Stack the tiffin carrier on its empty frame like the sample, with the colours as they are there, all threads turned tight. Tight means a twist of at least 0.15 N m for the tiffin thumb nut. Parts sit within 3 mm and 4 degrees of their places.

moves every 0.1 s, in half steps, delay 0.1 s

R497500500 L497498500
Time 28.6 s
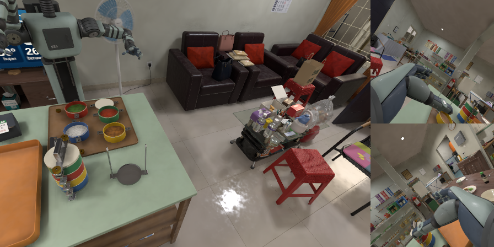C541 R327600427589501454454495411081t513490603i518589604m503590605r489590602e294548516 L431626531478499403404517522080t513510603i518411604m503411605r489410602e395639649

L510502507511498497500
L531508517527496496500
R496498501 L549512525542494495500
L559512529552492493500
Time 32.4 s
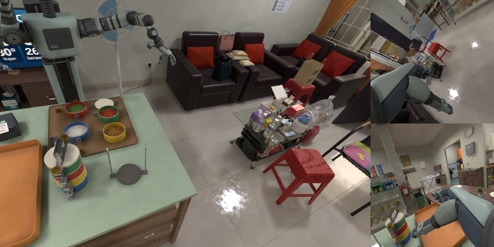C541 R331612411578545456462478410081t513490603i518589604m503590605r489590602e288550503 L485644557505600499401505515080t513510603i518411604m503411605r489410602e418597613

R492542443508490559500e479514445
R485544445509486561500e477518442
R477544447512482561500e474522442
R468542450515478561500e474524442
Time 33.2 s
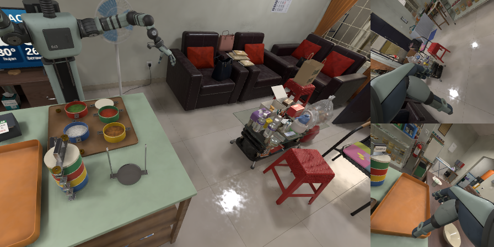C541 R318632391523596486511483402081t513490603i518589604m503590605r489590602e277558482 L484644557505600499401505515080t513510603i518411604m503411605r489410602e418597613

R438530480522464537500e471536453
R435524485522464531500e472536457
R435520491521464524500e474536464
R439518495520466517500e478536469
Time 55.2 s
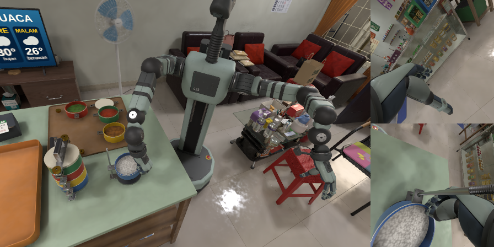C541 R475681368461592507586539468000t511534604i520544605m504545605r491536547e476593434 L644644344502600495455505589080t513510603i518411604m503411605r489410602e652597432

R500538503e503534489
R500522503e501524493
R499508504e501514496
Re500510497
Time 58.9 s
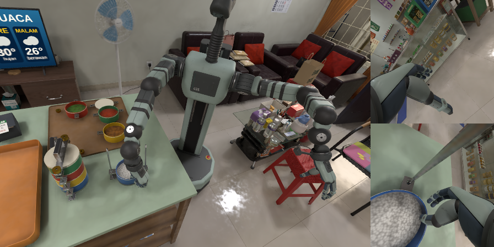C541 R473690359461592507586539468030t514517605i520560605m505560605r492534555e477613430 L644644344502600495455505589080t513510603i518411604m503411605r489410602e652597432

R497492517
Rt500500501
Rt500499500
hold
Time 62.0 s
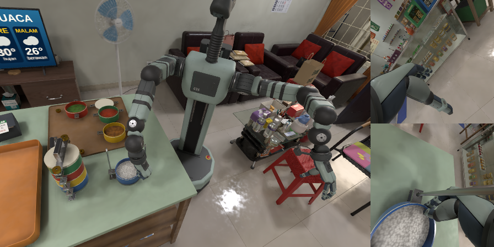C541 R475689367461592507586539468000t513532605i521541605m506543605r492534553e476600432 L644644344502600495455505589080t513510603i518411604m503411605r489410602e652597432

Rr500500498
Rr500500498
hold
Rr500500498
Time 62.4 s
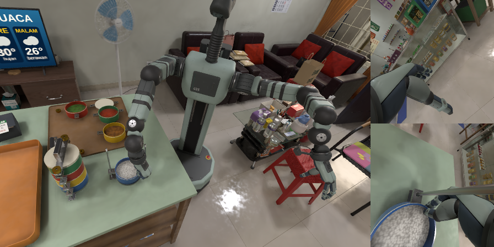C541 R475689367461592507586539468000t513532605i518541605m507543605r492534550e476600432 L644644344502600495455505589080t513510603i518411604m503411605r489410602e652597432

hold
R499494504
R499490504m497489493r500501498
R500488503
R500488503
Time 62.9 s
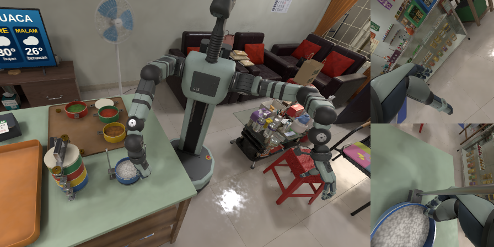C541 R475688367461592507586539468000t513532605i518542605m506543605r492535548e476599432 L644644344502600495455505589080t513510603i518411604m503411605r489410602e652597432

hold
R500492503r500501500
R500494503
hold
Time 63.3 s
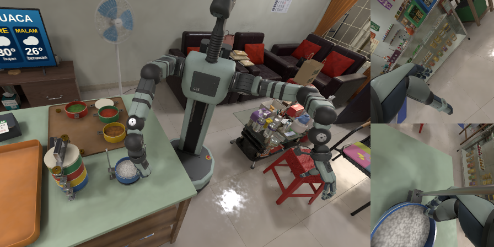C541 R475687367461592507586539468000t513532604i518542605m506543605r492536547e476598433 L644644344502600495455505589080t513510603i518411604m503411605r489410602e652597432

hold
R500498503499500499500
R500498503497500494500
R499498504496498493500
R499498504496498493500
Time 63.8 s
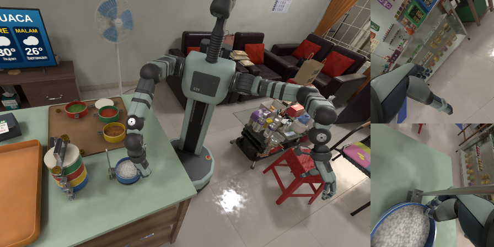C541 R475687367464593506587536467000t513532604i518542605m506543605r492536547e475599433 L644644344502600495455505589080t513510603i518411604m503411605r489410602e652597432

R499502504
R501506504t502525488i499489496
R501506504
R500504503i498491496
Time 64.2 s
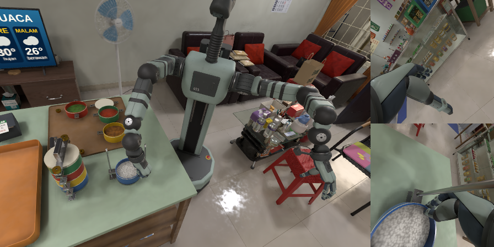C541 R475688367467594504589532467000t513532604i519541605m506543605r492536547e473599433 L644644344502600495455505589080t513510603i518411604m503411605r489410602e652597432

R500502503500500500500i497495498
hold
R499500504
hold
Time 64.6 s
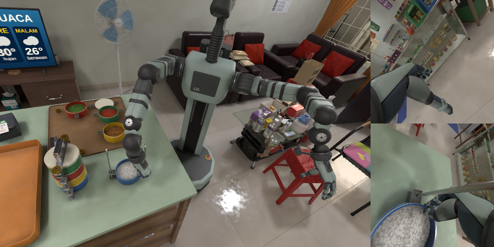C541 R476689367467594504589532467000t513532605i521541605m506542604r492536547e473600433 L644644345502600495455505589080t513510603i518411604m503411605r489410602e652597432

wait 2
Rt501513495i498497499m499495498
R497500503500498500500t500499500i500501500m500499500
Rm500501500
R499494501500502500500
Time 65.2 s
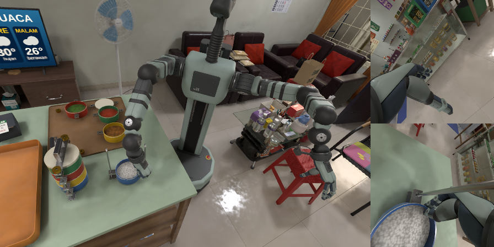C541 R476689367467594503589532468000t513531605i521541605m505542604r492536547e473600433 L644644345502600495455505589080t513510603i518411604m503411605r489410602e652597432

R500472503t500501500i500502501m500502500
R500446503t500500499i500503501m500502500
R500418503t500497499i501506501m500505500
R499402504t500493499i499512500m500509501r500499504
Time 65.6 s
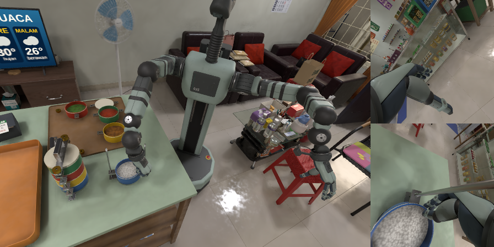C541 R476683367467594504589532467001t513529605i521542606m506543604r492536547e473596434 L644644344502600495455505589080t513510603i518411604m503411605r489410602e652597432

R499394501t500491500i500514501m500512501r500498505
R499394501t500490500i499514499m500512501r500498506
R499392501t500494500r500499504
R496398507t500498500r500500503
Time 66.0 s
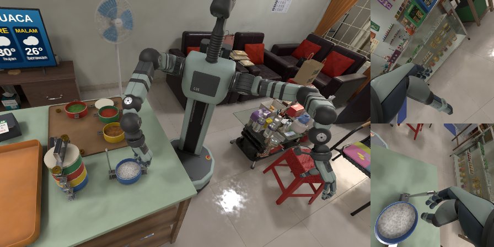C541 R476660367467594504589532467022t513520604i520555606m506556605r492534552e474584439 L644644345502600495455505589080t513510603i518411604m503411605r489410602e652597432

R486422528
R473452552503498500500
R460494570
R454530582503498500500
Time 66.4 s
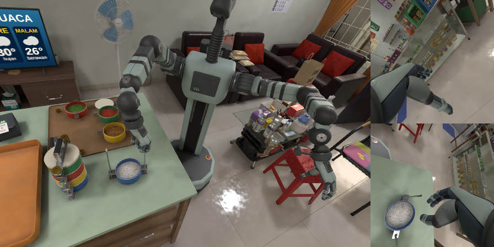C541 R472643374467594504589532468029t513518604i520560606m506560605r492534555e471571449 L644644345502600495455505589080t513510603i518411604m503411605r489410602e652597432

R451546587504498499500
R452548589504498499500
R454546587503498500500
R455544586503498500500
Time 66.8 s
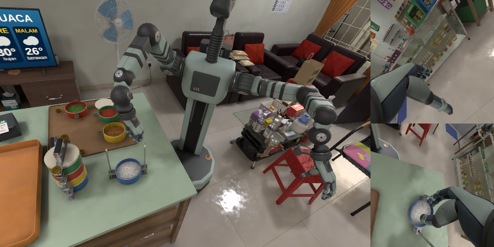C541 R462652391467594506590533470029t513518604i520560606m506560605r492534555e469566455 L644644345502600495455505589080t513510603i518411604m503411605r489410602e652597432

R455546586504496499500
R452546586
R452546586504498501500
R454546584504498501500
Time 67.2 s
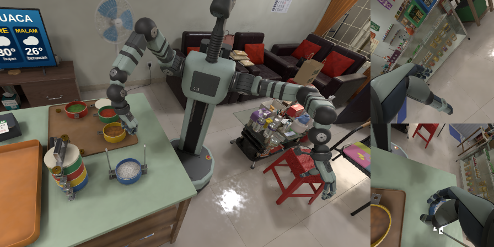C541 R452662409468594507590533473029t513518604i520560606m506560605r492534555e465564461 L644644345502600495455505589080t513510603i518411604m503411605r489410602e652597432

R461552572503498500500
R468556556503498500500
R481554532
R494546511
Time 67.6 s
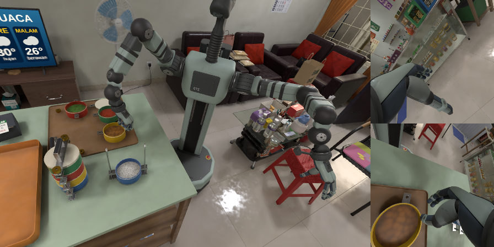C541 R443674425467594509591534475029t513518604i520560606m506560605r492534555e460566461 L644644345502600495455505589080t513510603i518411604m503411605r489410602e652597431

R500526503
hold
hold
hold
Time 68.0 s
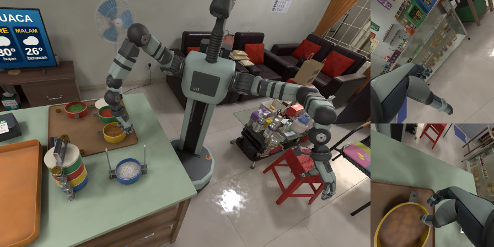C541 R443681426467594509591534475029t513518604i520560606m506560605r492534555e458570458 L644644344502600495455505589080t513510603i518411604m503411605r489410602e652597431

hold
hold
hold
R500516500t500502500i500497500m500498500
R501532499500502500500t500505500i500494500m500495500
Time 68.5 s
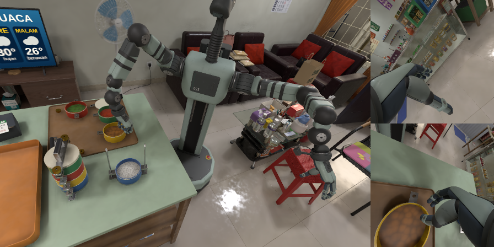C541 R443681426467594509590534475029t513518604i520560606m506560605r492534555e458570458 L644644345502600495455505589080t513510603i518411604m503411605r489410602e652597431

R500536500i500494500m500495500
R499532501t500504500i500494500m500495500
R499518501t500504500i500494500m500495500
R500504503t500504500i500494500m500495500
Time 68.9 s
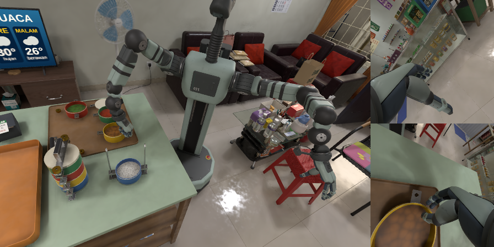C541 R443688426467594510590534474016t513524604i520552606m506553605r492534555e456575454 L644644344502600495455505589080t513510603i518411604m503411605r489410602e652597431

Rt500504500i500493500m500495500
Rt500504500i500493500m500495500
Rt499504500i500494499m500495500
Rt499504500m500494500
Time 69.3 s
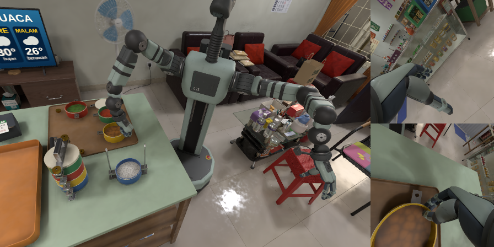C541 R443688426467594510590534474005t513528604i520545606m506547606r492534555e456575454 L644644345502600495455505589080t513510603i518411604m503411605r489410602e652597432

Rt500504500m500495500
Rt500505500
Rt501508497i499495498m499496497
Rt502517493i497491497m499492495r500500498
Rt503524488i496488495m499489493
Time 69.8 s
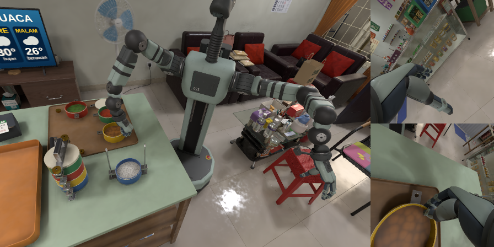C541 R443688426467594510590534474000t512532604i520542605m505543605r492534555e456575454 L644644345502600495455505589080t513510603i518411604m503411605r489410602e652597431

Rt503523489r500500497
Rt503518493i498491496m500491495
R499498501500498500500t502506499i501496499m503497499r500500501
Rt502500500i502500500m503501501
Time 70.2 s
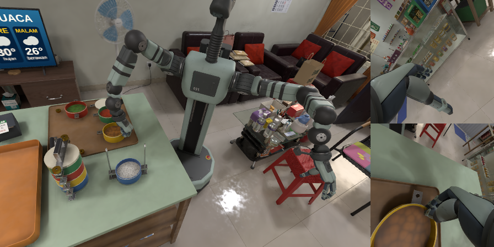C541 R443688426467594510590534474000t511532604i517541605m504542605r492534552e456575454 L644644345502600495455505589080t513510603i518411604m503411605r489410602e652597431

R500500503t501500499i502501500m500502500
Rt501500499i501501500m500502500
Rt500500499i500502500m500502500
R500498503t500498500i500504500m501504500
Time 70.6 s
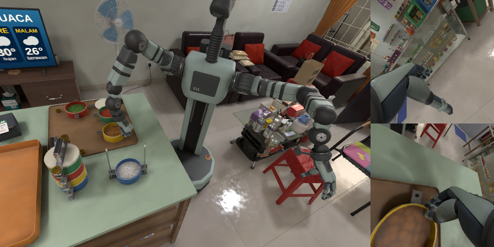C541 R443689426467594510591534475002t512529604i519543605m505544605r492534554e456576454 L644644345502600495455505589080t513510603i518411604m503411605r489410602e652597431

Rt500493500i500512501m500509500
R499492501t501490500i500512500m500511500r500500501
R499472501500502500500t501489500i500513500m500512500
R500448500t500493500r500500501
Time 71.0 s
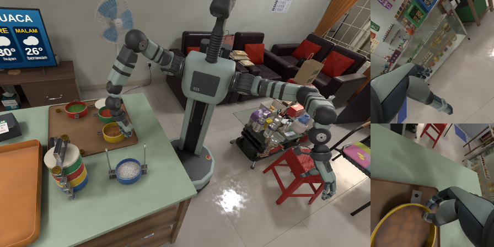C541 R443686426467594510590534475023t513520604i519556606m505556605r492534555e457574456 L644644344502600495455505589080t513510603i518411604m503411605r489410602e652597431

R506424492t500497500i501504500r500500501
R513410479t500501500
R522410459500502500500
R529416444500504500500
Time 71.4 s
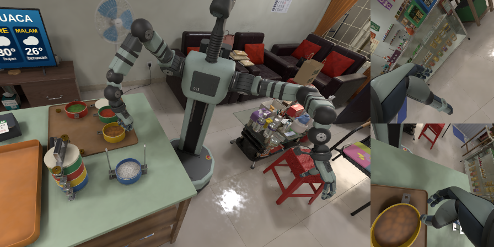C541 R445670422467594510590534474029t513518604i520560606m505560605r492534555e461566461 L644644345502600495455505589080t513510603i518411604m503411605r489410602e652597432

R532420438500504500500
R533422437500504500500
R535424435499504499500
R535428432499504499500
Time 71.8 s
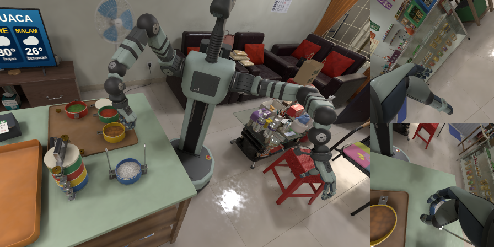C541 R453652408467594511589535471028t513519604i520560606m505560605r492534555e467561463 L644644344502600495455505589080t513510603i518411604m503411605r489410602e652597431

R538434427500504500500
R540444421
R545460414
R546478410499502499500
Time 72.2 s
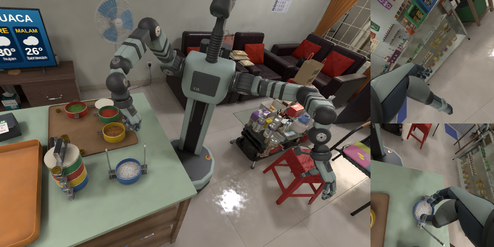C541 R462638390468594512589534469028t513519604i520560606m505560605r492534555e469563459 L644644345502600495455505589080t513510603i518411604m503411605r489410602e652597431

R548498409
R545516414
R535544435
R522568459499500501500
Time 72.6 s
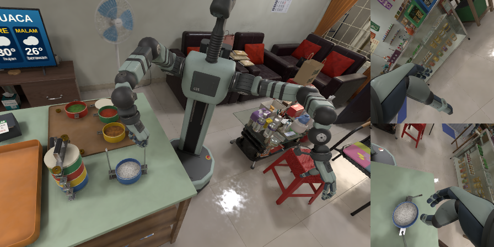C541 R472639371468594512589534469028t513519604i520560606m505560605r492534555e471577445 L644644344502600495455505589080t513510603i518411604m503411605r489410602e652597432

R511580483
R501584499
R499586504
R499588504
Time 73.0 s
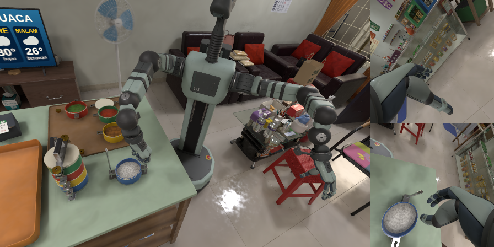C541 R475658366468594512588534468028t513519604i520560606m505560605r492534555e473588438 L644644345502600495455505589080t513510603i518411604m503411605r489410602e652597432

R500586503
R501582504
R500566503
R499546504
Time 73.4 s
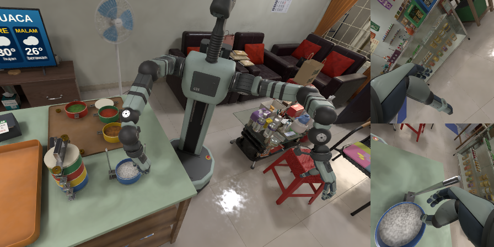C541 R475677367468594512588534468028t513519604i520560606m505560605r492534555e474596434 L644644344502600495455505589080t513510603i518411604m503411605r489410602e652597432

R499522504
hold
hold
hold
R500512506497500494500t500503500i500496500m500497500
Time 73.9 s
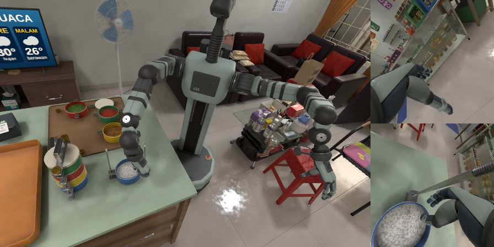C541 R475681366468594512588534468028t513519604i520560606m505560605r492534555e474600433 L644644345502600495455505589080t513510603i518411604m503411605r489410602e652597432

R501524507496500490500t500504500i500494500m500495500
R499528507499500493500t500504500i500494499
R497522506t500503500i500494499m500495500
R500512506t500503500i500495500m500495500
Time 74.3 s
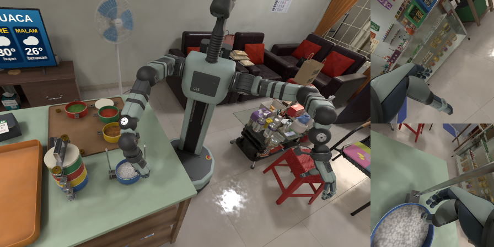C541 R475686367472595510590530468020t513522604i520554605m505556605r492534555e472603433 L644644345502600495455505589080t513510603i518411604m503411605r489410602e652597432

R500502503t500503500m500495500
Rt500503500i500496500m500495500
Rt500504500i500495500m500495500
Ri500495500m500495500
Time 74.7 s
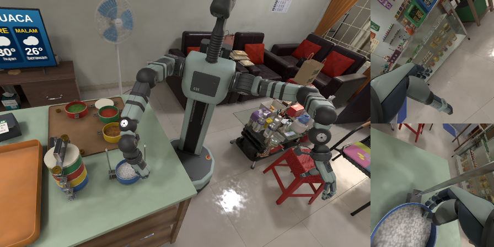C541 R475687367472595511590530468010t513526604i520548605m505549605r492534555e472604433 L644644345502600495455505589080t513510603i518411604m503411605r489410602e652597432

Rt500504500i500495500m500495500
Rt500504500i500496500m500495500
Rt499504500
Rt499504500i499499499m500500499
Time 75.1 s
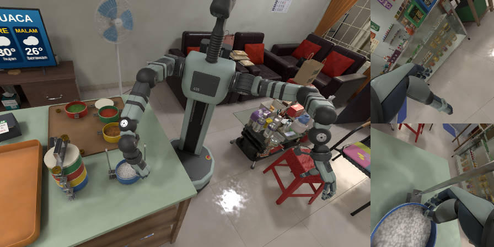C541 R475687367472595511590530468002t513530604i521544606m505544606r492534555e472604433 L644644344502600495455505589080t513510603i518411604m503411605r489410602e652597432

Rt500504498i499496498m500497498
Rt502513495i498492497m499493496r500500498
Rt503521490i497488495m499489494
Rt503522490i496488495m499488494r500500497
Rt503523490
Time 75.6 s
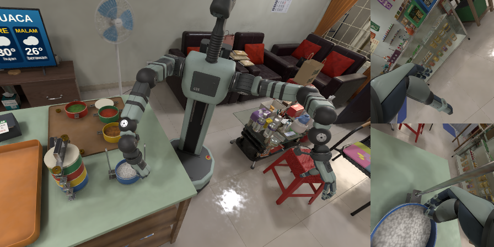C541 R475687367472595511590530468000t513532604i522541605m505542605r492534554e472604433 L644644344502600495455505589080t513510603i518411604m503411605r489410602e652597432

Rr500500498
R500496503t504523489r500500498
R500494503r500500498
R499494504
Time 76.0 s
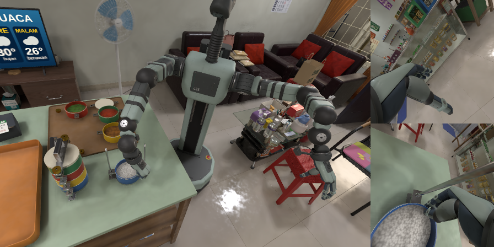C541 R475687367472596511590529468000t512532604i520541605m503541605r492534551e471604433 L644644344502600495455505589080t513510603i518411604m503411605r489410602e652597432

R497496503r500500498
R496496504
R496496504500500500500
Rt503522489r500501498
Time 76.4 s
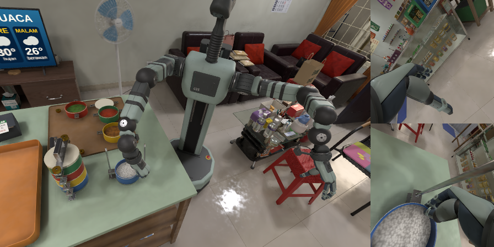C541 R475687367473596510590529468000t512532604i520541605m503542605r492534549e471604433 L644644344502600495455505589080t513510603i518411604m503411605r489410602e652597432

R499498504
hold
hold
Rr500501500
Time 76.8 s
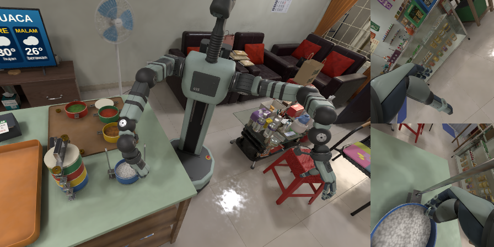C541 R474687367473596510590529468000t512532604i520541605m503541605r492536547e471604433 L644644344502600495455505589080t513510603i518411604m503411605r489410602e652597432

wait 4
R500494503
hold
hold
R500498506
hold
